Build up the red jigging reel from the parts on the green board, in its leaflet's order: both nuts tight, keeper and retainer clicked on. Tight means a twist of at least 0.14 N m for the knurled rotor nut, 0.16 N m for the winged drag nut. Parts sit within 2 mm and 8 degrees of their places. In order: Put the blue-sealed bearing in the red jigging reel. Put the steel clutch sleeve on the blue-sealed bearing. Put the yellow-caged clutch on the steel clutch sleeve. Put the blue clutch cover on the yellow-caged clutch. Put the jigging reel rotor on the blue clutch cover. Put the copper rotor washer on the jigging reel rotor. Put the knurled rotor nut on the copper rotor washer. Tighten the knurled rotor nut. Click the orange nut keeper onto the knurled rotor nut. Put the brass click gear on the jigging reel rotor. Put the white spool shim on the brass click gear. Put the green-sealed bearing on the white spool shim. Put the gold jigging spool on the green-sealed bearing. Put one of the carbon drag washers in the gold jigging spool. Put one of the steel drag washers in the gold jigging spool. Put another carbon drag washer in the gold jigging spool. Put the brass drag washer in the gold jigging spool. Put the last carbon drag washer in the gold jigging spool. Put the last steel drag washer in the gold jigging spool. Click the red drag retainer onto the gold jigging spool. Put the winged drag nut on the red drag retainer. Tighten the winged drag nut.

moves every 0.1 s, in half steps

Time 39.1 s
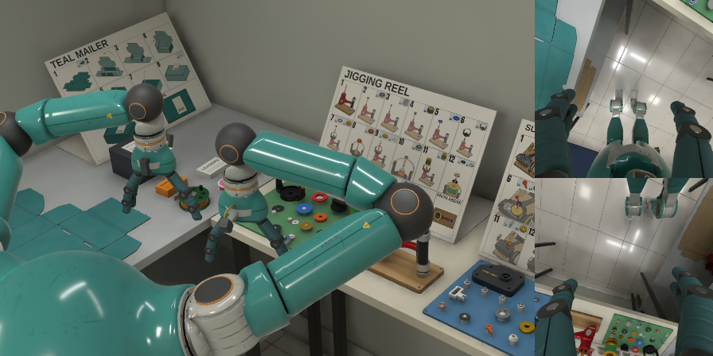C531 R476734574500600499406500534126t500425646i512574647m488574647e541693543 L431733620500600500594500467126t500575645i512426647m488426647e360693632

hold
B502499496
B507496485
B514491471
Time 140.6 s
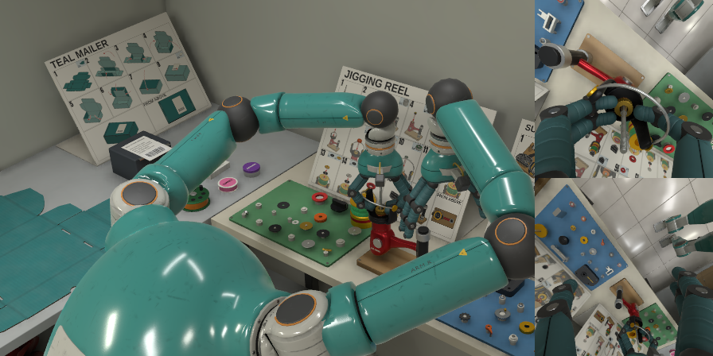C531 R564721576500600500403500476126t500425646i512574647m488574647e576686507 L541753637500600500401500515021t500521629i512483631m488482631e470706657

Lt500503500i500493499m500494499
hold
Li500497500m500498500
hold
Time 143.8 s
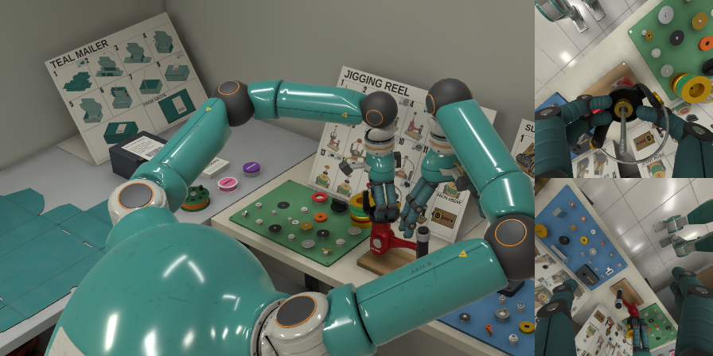C531 R564721576500600500403500476126t500425646i512574647m488574647e576686507 L541753637500600500486500599029t500524629i512478631m488478631e469696656

L500500500500398500500
L500500500500398500500
L500500500500404500500
L500500500500440500500
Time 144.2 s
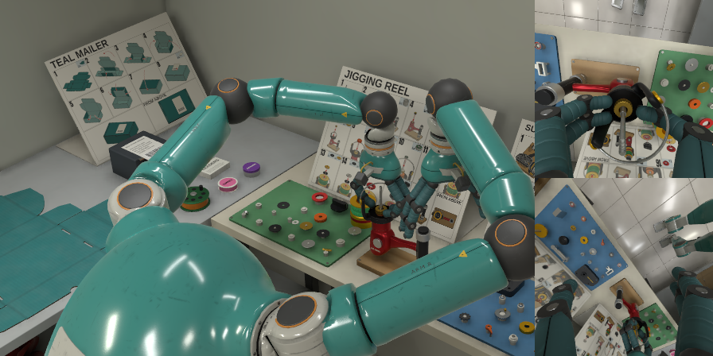C531 R564721576500600500403500476126t500425646i512574647m488574647e576686507 L541753637500600500418500558029t500524629i512478631m488478631e468694655

L500502500
hold
L500502500498500501500
L500500500
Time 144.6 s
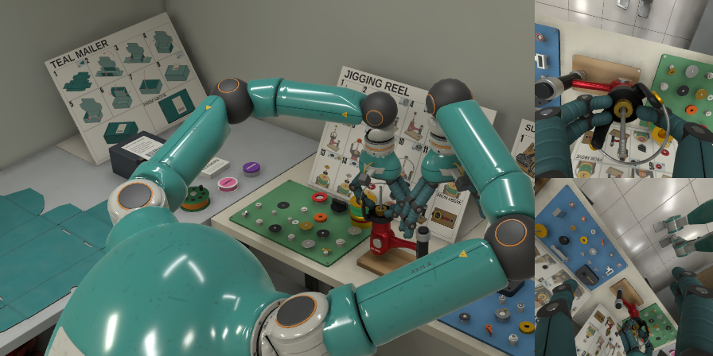C531 R564721576500600500403500476126t500425646i512574647m488574647e576686507 L541753637500600499416501555029t500524629i512478631m488478631e468694655

hold
Lt500495501i500504500m500505500
Lt500494501i500505500
Li500505500m500505500
Lt500497500i500505500m500505500
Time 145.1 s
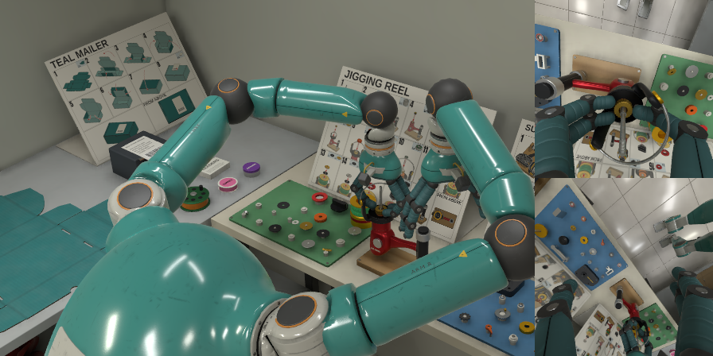C531 R564721576500600500403500476126t500425646i512574647m488574647e576686507 L541753637500600499416501555020t500519630i512481631m488482631e468694655

Lt500502500i500505500m500505500
Li500505500m500503500
Lt500499499i500501499m500502499
Lt500495497i500503497m500504497
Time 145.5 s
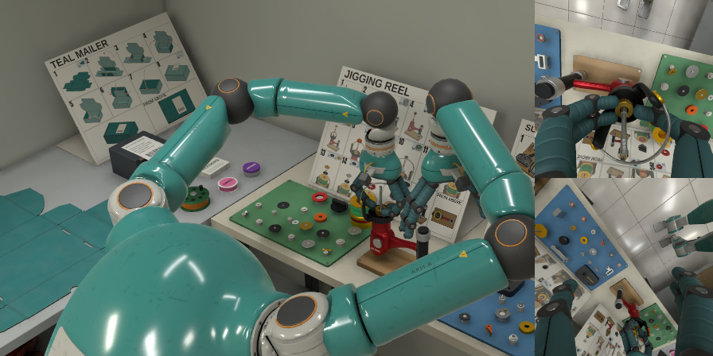C531 R564721576500600500403500476126t500425646i512574647m488574647e576686507 L541753637500600499416501555017t500520630i512486631m488485631e469694655

Lt500491495i500505496m500506496
Lt500494497i500505498m500505497
L498500501502506499500i500505498m500506497
L498500501502542499500t500496498
L498500501500582500500t500495498
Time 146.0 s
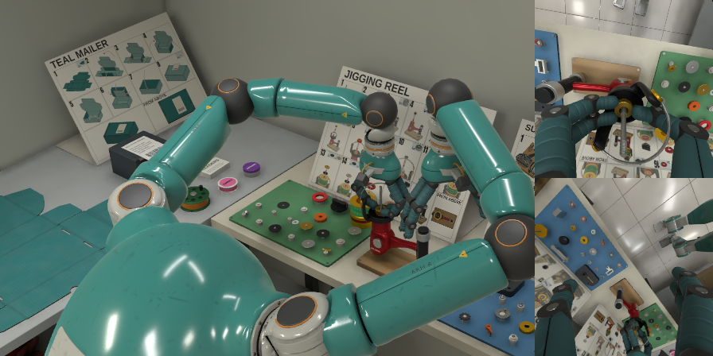C531 R564721576500600500403500476126t500425646i512574647m488574647e576686507 L541753637500600500424500566016t500518629i512485630m488485631e468695656

L498500501500600500500t500494497i500506497m500507496
L500500500500604500500i500507497
L500500500500604500500t500493497m500508496
L500500500500602500500
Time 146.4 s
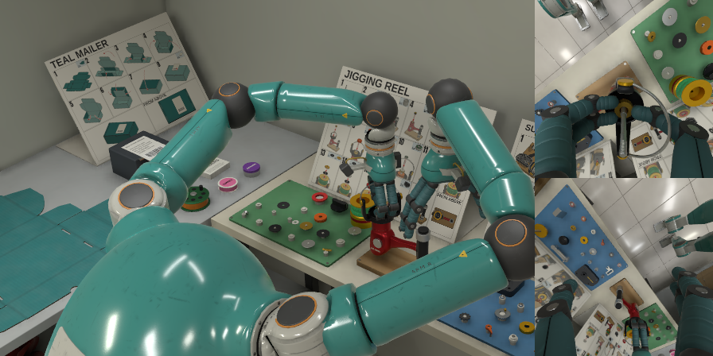C531 R564721576500600500403500476126t500425646i512574647m488574647e576686507 L541753637500600499491501600015t500518629i512485630m488485631e469698656

L500500500502602499500
L500500500502604499500
L500500500500604500500e498502501
L500500500500602500500
